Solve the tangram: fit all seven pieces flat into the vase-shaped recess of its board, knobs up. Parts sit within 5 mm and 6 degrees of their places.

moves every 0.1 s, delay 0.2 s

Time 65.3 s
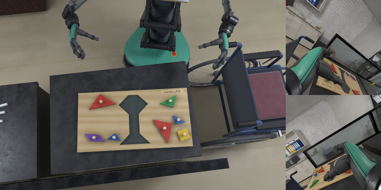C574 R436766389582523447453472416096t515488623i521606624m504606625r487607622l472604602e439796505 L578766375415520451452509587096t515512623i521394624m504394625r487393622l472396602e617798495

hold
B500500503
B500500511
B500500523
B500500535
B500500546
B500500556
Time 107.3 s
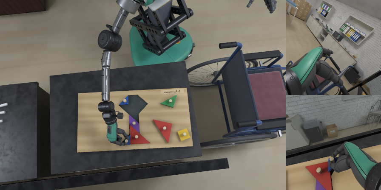C574 R477825282563572471458501409004t516532624i516558625m506544566r490542559l479540554e460775401 L649767442475520405404509527096t515512623i521394624m504394625r487393622l472396602e591799554

R498501500500493499500
R499501500500495500500
R500502501
R500503501
R500505500
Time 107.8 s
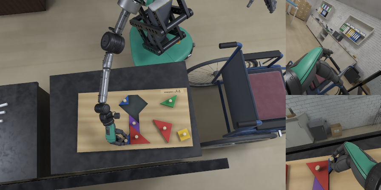C574 R476826282567571479468501405004t516532624i516558626m507543568r490541560l478540554e464774397 L649767442475520405404509527096t515512623i521394624m504394625r487393622l472396602e591799554

R500506499
R500507500
R500505500
R499504500
hold
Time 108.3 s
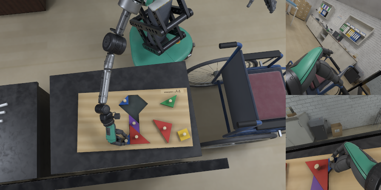C574 R477829283567571479469501405004t516532624i516558626m507543568r490541560l478540554e466774396 L649767442475520405404509527096t515512623i521394624m504394625r487393622l472396602e591799554

hold
hold
Rt500502499i500497499
Rt500501500i500499500
Rt500499500i500501500
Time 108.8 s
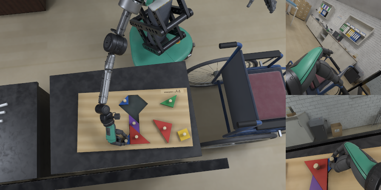C574 R476830283567571479469501405004t515532624i516558626m507543568r490541560l478540554e467774396 L649767443475520405404509527096t515512623i521394624m504394625r487393622l472396602e591799554

Rt500499500i500502500
Rt500498500i500503500
Rt500497500i499503500
Rt500492500i499510500m500500502r500500502l500500502
Rt500487500i499514500r500500503l501499502
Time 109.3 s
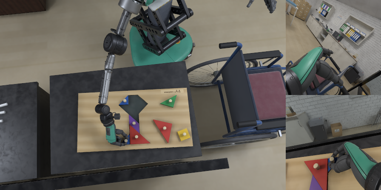C574 R476830283567572479469501405007t515530624i516560626m507543568r490541560l478540554e467774396 L649767442475520405404509527096t515512623i521394624m504394625r487393622l472396602e591799554

Ri500514500m500500502r500501503l501499503
Rm500500502r500500502l501499503
Rt500498500m500500504r500500502
Rr500500502
Rr500500502l500500501
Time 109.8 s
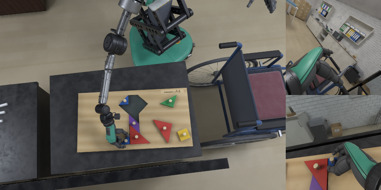C574 R476830283567571479469501405028t515517624i515576626m507543571r490541563l479539558e467774396 L649767442475520405404509527096t515512623i521394624m504394625r487393622l472396602e591799554

hold
R501497500r500499501
R501493501r500499501
R505487501500502500500
R515479503500506500500
R529477506500509500500
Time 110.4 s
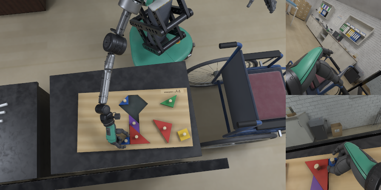C574 R477828283567572479469501405028t515517624i515576626m507543574r490541566l478538559e466774396 L649767442475520405404509527096t515512623i521394624m504394625r487393622l472396602e591799554

R541481509500511500500e482504518
R547486509500513499500e498512513
R550491508500515499500e514523510
R553496508500517499500e528530507
R553497507499518500500
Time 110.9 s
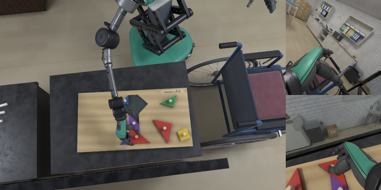C574 R492819285562572468454501411028t515517624i515576626m507543574r490540566l478538559e457777405 L649766443475520405404509527096t515512623i521394624m504394625r487393622l472396602e591798554

R553497507499518500500
R553498507500518500500
R554499507500517500500
R554499508500517501500e553508494
R554499508500517501500e553501493
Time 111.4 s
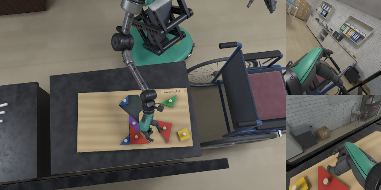C574 R518818289550572451429501430028t515517624i515576626m507543574r490540566l478538559e477791407 L649767442475520405404509527096t515512623i521394624m504394625r487393622l472396602e591799554

R553499507499517501500e554496492
R550500507500516500500
R541502506500513500500
R531503504500510500500
R518504502500506501500
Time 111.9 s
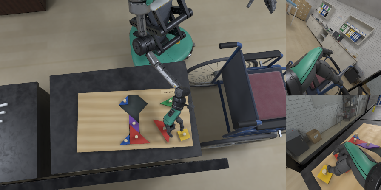C574 R545818292533572439411501454028t515517624i515576626m507543574r490540566l478538559e505792404 L649767443475520405404509527096t515512623i521394624m504394625r487393622l472396602e591799554

R508503501
hold
R500501501
hold
hold
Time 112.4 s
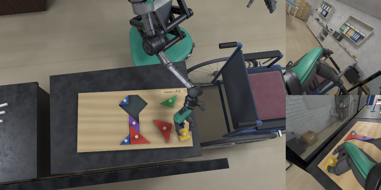C574 R554820293526572436407500462028t515517624i515576626m507543574r490540566l478538559e515788402 L649767442475520405404509527096t515512623i521394624m504394625r487393622l472396602e591799554

hold
R500501499i500499500
R500504498t500505500i500494500
R500509496501501500500
R500514496i500494500
R501515496t500504500i500494500
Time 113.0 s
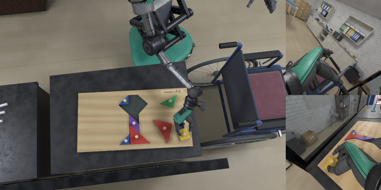C574 R554821293526573436407500462025t515519624i515573626m507543574r490540566l478538559e515788402 L649767443475520405404509527096t515512623i521394624m504394625r487393622l472396602e591799554

R500513498i500494500
R500509500t500504500i500494500
R500505500t500504500i500494500
R500502500t500504500i500494500
Rt500504500i501494500
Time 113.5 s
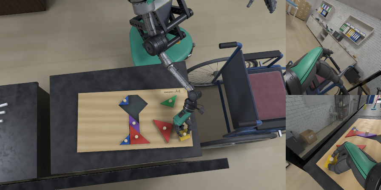C574 R554828292525573437407500463015t515525624i515565626m507543574r490540566l478538559e517786401 L649767442475520405404509527096t515512623i521394624m504394625r487393622l472396602e591799554

Rt500504500i501493500
Rt500504500i501493500
Rt500505500i501493500
Rt500503499i501495498
Rt500507498i501492497m500500498r500500498l501501498
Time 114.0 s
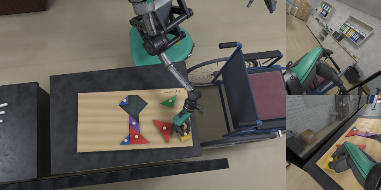C574 R554828292525573437407500463007t515529625i516557626m507543574r490540566l478538559e518786401 L649767442475520405404509527096t515512623i521394624m504394625r487393622l472396602e591799554

Rt500508497i501492496m500500497r500500497
R499496501t501510497i501491497m500500497l501501497
R497490502t501507499i501494499m500500497r500500497
R491481507500501500500t501506499i501495499m500500497r500500497l500500498
R482474513500503500500m500500497l500501498
